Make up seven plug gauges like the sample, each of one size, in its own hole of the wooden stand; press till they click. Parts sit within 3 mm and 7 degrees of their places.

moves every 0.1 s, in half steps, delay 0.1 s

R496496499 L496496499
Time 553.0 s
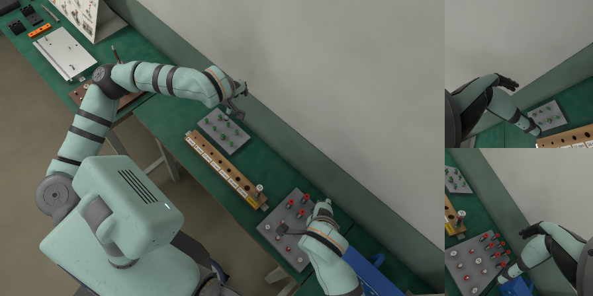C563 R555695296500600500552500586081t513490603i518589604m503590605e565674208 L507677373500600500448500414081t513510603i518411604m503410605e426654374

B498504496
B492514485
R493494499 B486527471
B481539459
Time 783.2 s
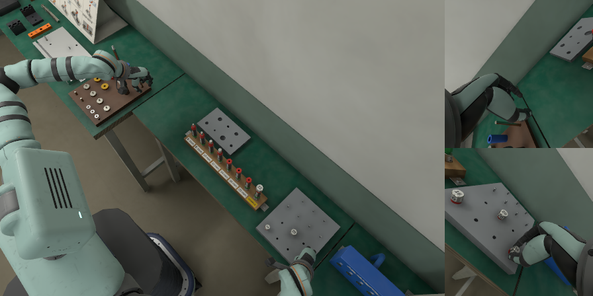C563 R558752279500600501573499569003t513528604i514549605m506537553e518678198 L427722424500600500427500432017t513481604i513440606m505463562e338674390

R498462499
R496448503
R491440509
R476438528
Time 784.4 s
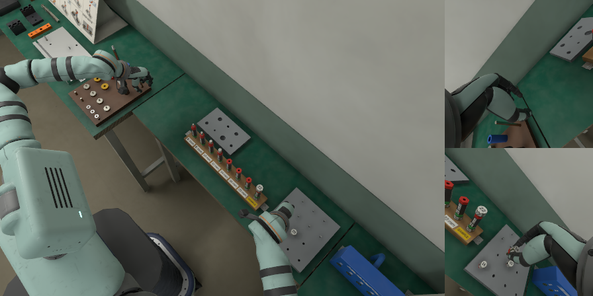C563 R536722310500600501573500569003t513528604i514550605m506538552e528679221 L427722424500600500427500432017t513481604i513440606m505463562e338674390

R441460577
R440472579
R439484581
R439494581
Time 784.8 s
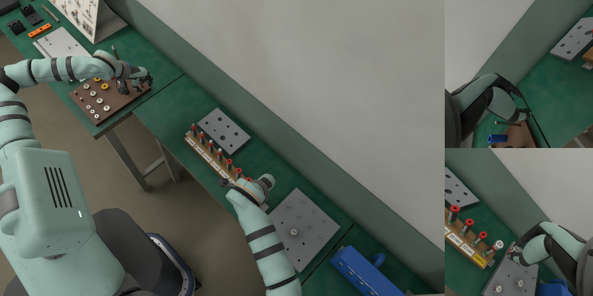C563 R523715328500600500573500569003t513528604i514550605m506538552e530678243 L427722424500600500427500432017t513481604i513440606m505463562e338674390

R439498581
R438498580
R439502578
R450520566
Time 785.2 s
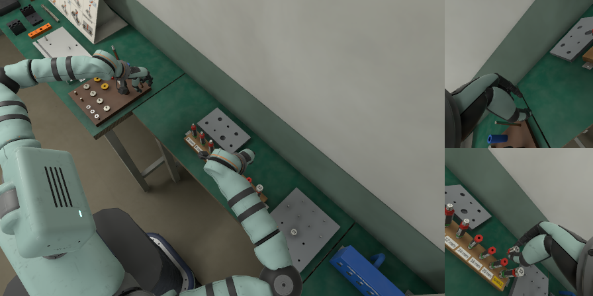C563 R512715344500600500573500569003t513528604i514550605m506538552e527678260 L427722424500600500427500432017t513481604i513440606m505463562e338674390

R465538547
R483542523
R495538504
R500522496
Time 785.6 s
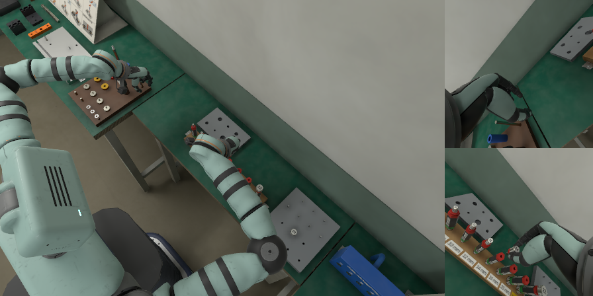C563 R503722356500600500573500569003t514528604i514550605m506538552e522682273 L427722424500600500427500432017t513481604i513440606m505463562e338674390

R500508496
hold
hold
hold
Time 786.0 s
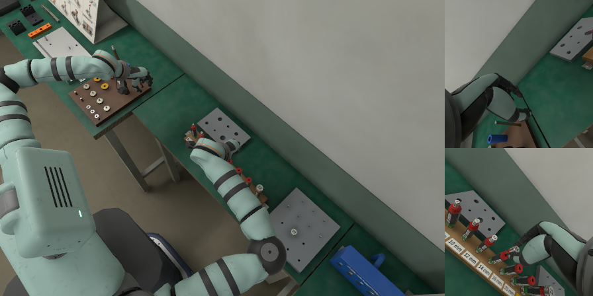C563 R503726356500600501573499569003t514528604i514550605m506538552e522684273 L427722424500600500427500432017t513481604i513440606m505463562e338674390

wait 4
R500496496
hold
R500498496
hold
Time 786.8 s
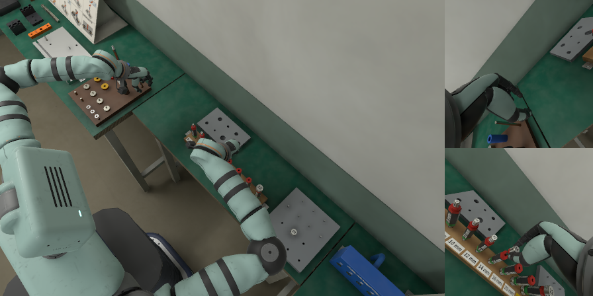C563 R503726356500600501573499569003t514528604i514550605m506538552e522684273 L427722424500600500427500432017t513481604i513440606m505463562e338674390

hold
R502500496
R502504496
R502506496
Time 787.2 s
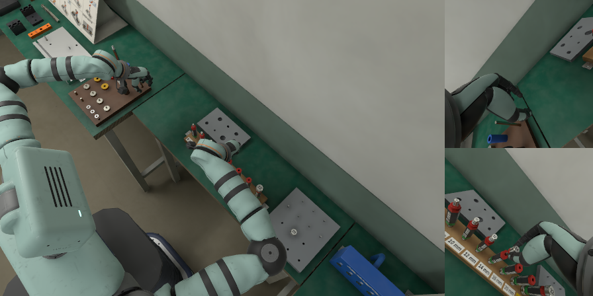C563 R504726355500600501573500569003t514528604i514550605m506538552e522684272 L427722424500600500427500432017t513481604i513440606m505463562e338674390

R499506497
R499506497
R499504497
R499502497
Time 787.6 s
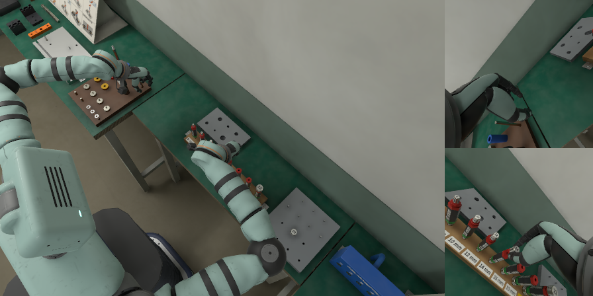C563 R504728355500600501573499569003t514528604i514550605m506538552e522686272 L427722424500600500427500432017t513481604i513440606m505463562e338674390

hold
hold
hold
R500504496
R500508496t501508498i501492498
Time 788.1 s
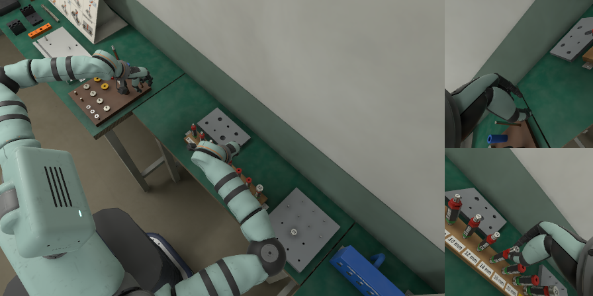C563 R504729355500600501573500569003t514528604i514550605m506538552e522686272 L427722424500600500427500432017t513481604i513440606m505463562e338674390

R500506496t500503499i500497499
R498500495t500499500i500501500
Rt500499500
Rt500498500i500502500
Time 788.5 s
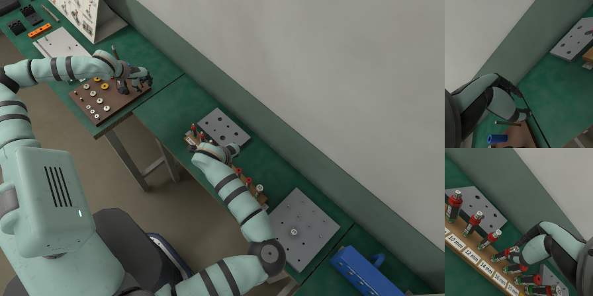C563 R504731355500600501573499569004t513527605i513551605m506538552e523687272 L427722424500600500427500432017t513481604i513440606m505463562e338674390

Rt500498500i500502500
R499500497t500494500i500506500m500500502
R498508499t500491500i500509500m500499505
R496516500m500499507
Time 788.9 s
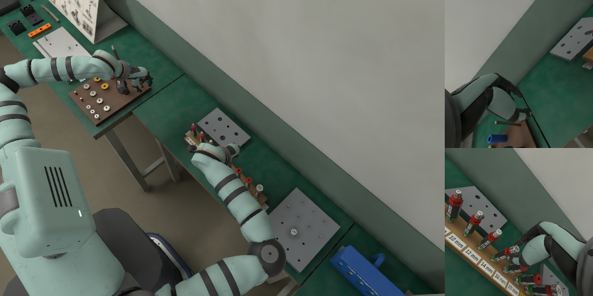C563 R504731355500600501573499569009t513524605i513554605m506537553e523687272 L427722424500600500427500432017t513481604i513440606m505463562e338674390

R493518501i499505500m499499506
R495516502t499498500m499500505
R498512499
R499512497
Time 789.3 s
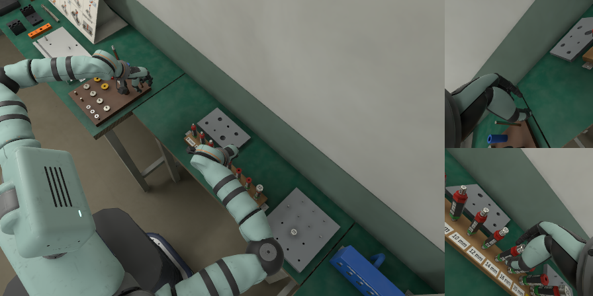C563 R503734356500600501573499569019t513517605i513562605m505536559e522690273 L427722424500600500427500432017t513481604i513440606m505463562e338674390

R499514497
R499512497
R499500497
R500486496
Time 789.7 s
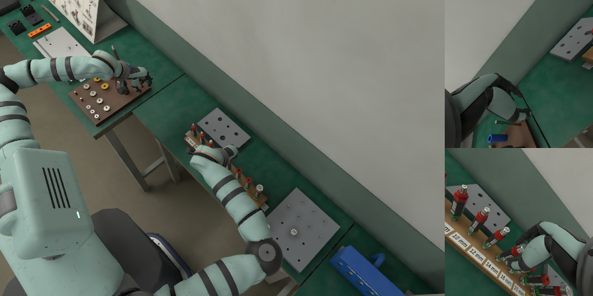C563 R502735356500600501573499569020t512516605i513562605m505536558e522690273 L427722424500600500427500432017t513481604i513440606m505463562e338674390

R506478494m500501505
R508472490t500502500
R505478491t501506499i501495499m501500500
R500488496t500502500i500498500m500500499
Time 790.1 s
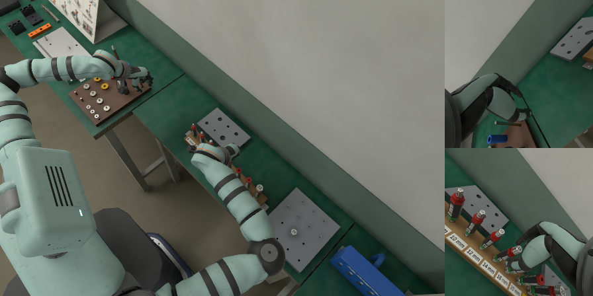C563 R504732355500600501573499569020t513517605i513562605m505537563e522688272 L427722424500600500427500432017t513481604i513440606m505463562e338674390

Rt500503500i500497500
Rt500499500i500501500
Rt500502500i500498500
Rt500504500i500496500
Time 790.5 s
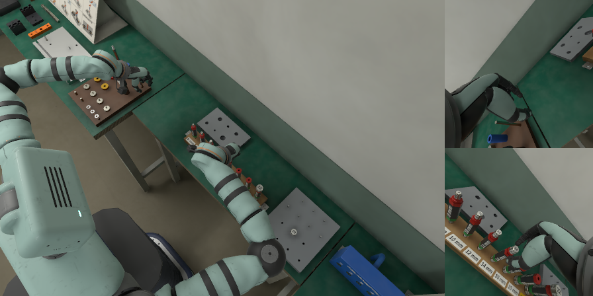C563 R504730355500600501573500569015t513520604i513559605m505537562e522687272 L427722424500600500427500432017t513481604i513440606m505463562e338674390

hold
Rt500504500i500496500
Rt500504500i500496500
Rt500504500i500496500
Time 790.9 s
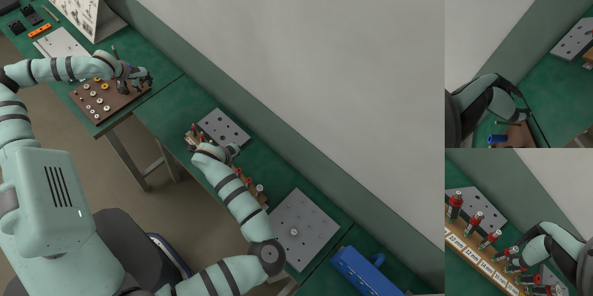C563 R504730355500600501573499569010t513524604i513556605m505537562e523687272 L427722424500600500427500432017t513481604i513440606m505463562e338674390

Rt500504500i500496500
Rt499504500i500496500
hold
Rt500503499i500496499
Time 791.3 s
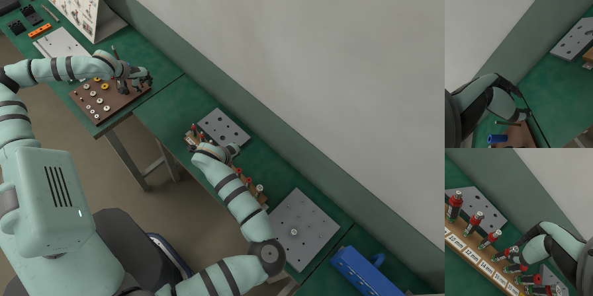C563 R504730355500600501573499569004t513528605i513552606m505537562e523687272 L427722424500600500427500432017t513481604i513440606m505463562e338674390

Rt501507497i501493497m500500498
Rt502510496i502490496m500500497
hold
R499492497t501510497m500500497
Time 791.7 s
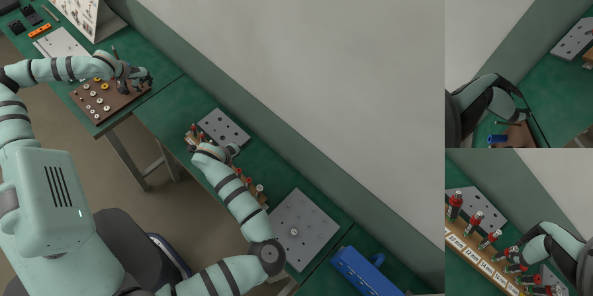C563 R504731355500600501573500569002t513529604i513550605m505537560e523687272 L427722424500600500427500432017t513481604i513440606m505463562e338674390

R499486497i501491497
R500486496t500507498i500494498m500500497
Rt500504499i500497499
R499494497m500500497
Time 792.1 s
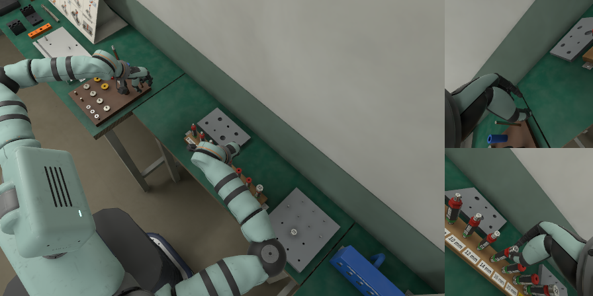C563 R504729355500600501573499569003t513529604i513550605m505537557e523686272 L427722424500600500427500432017t513481604i513440606m505463562e338674390

Rt501505499i501495499
Rt501507498i501494498
Rt501508498i501493498
Rt501509497i501492497m500501499
Rt501510497i501491497
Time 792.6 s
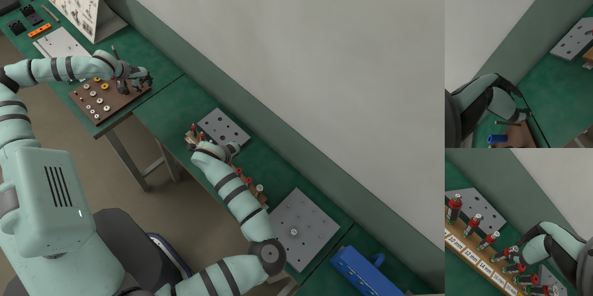C563 R504729355500600501573499569002t513529604i513550605m505538554e523686272 L427722424500600500427500432017t513481604i513440606m505463562e338674390

R500498496i502490497m500501498
R501504494m500500499
R501508494t501507498i501493498
R500504496t500503499i500498499
Rt500499500i499501500m500500501
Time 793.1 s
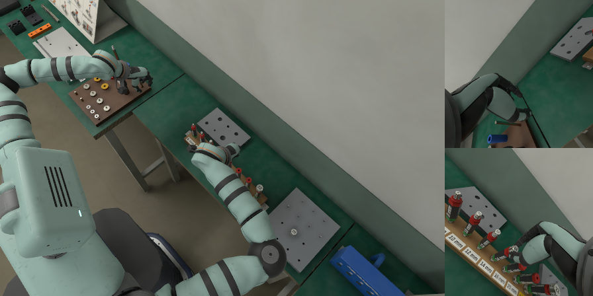C563 R504730354500600501573500569003t513529604i514550605m505538553e523687271 L427722424500600500427500432017t513481604i513440606m505463562e338674390

Rt500499500i500501500
Rt500498500i500502500
Rt500498500i500502500
Rt500494500i500505500m500500501
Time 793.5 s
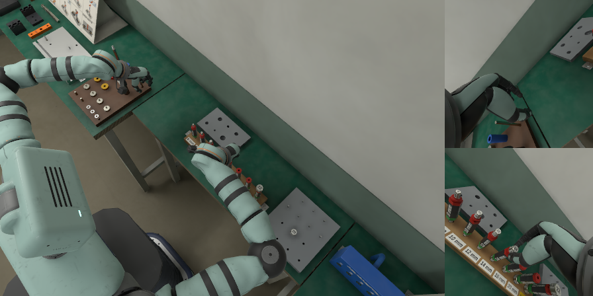C563 R504730354500600501573499569006t513527604i513553605m505538554e523687271 L427722424500600500427500432017t513481604i513440606m505463562e338674390

Rt500493500i500506500m500499504
Rt500494500m500500504
Rt500496500i500503500m500499506
hold
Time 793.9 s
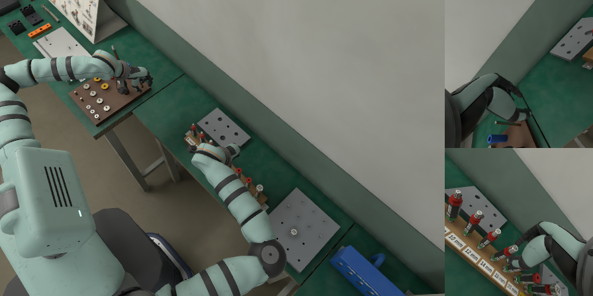C563 R504730354500600501573500569015t513520604i513559605m505537558e523687271 L427722424500600500427500432017t513481604i513440606m505463562e338674390

Rm500499504
Rm500500502
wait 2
R504476489t500499500i500501500
R510458478
